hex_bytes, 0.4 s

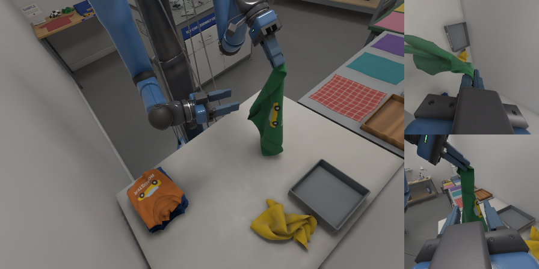R 22 425 461, 96 9 27, 28 0 -96, 56. L 161 343 505, 34 69 -64, 11 -70 -71, 7. Base. Camera 796, -13 78 61, 99 16 0

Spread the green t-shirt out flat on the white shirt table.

8008447D98AC7EE7E96768028047E37D978AA6EEB5800800800
